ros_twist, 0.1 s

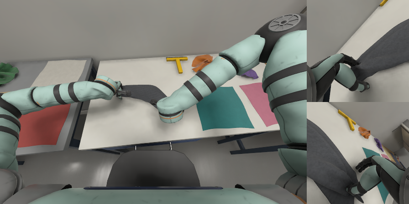R 380 -116 835, 1 -2 -100, 70 -72 2, 51, tips 13 6 104, 18 70 105, 3 70 105. L 481 180 836, 0 0 -100, -99 -17 0, 52, tips 13 -9 104, 18 -73 106, 4 -73 105. Base. Head 0 50. Camera 159 1 1305, 50 0 -87, 0 -100 0

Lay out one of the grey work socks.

right_twist: {linear: {x: 0.000, y: 0.000, z: 0.000}, angular: {x: 0.00, y: 0.00, z: 0.00}}
right_gripper: {position: 0.052}
right_thumb: {thumb_x: 0.000, thumb_y: 0.014, thumb_z: -0.001}
right_index: {index_x: 0.000, index_y: 0.000, index_z: 0.000}
right_middle: {middle_x: 0.000, middle_y: 0.000, middle_z: 0.000}
left_twist: {linear: {x: 0.000, y: 0.000, z: 0.000}, angular: {x: 0.00, y: 0.00, z: 0.00}}
left_gripper: {position: 0.052}
left_thumb: {thumb_x: 0.000, thumb_y: 0.000, thumb_z: 0.000}
left_index: {index_x: 0.000, index_y: 0.015, index_z: -0.003}
left_middle: {middle_x: 0.000, middle_y: 0.000, middle_z: 0.000}
cmd_vel: {linear: {x: 0.000, y: 0.000}, angular: {z: 0.00}}
head: {pan: 0.00, tilt: 0.00}
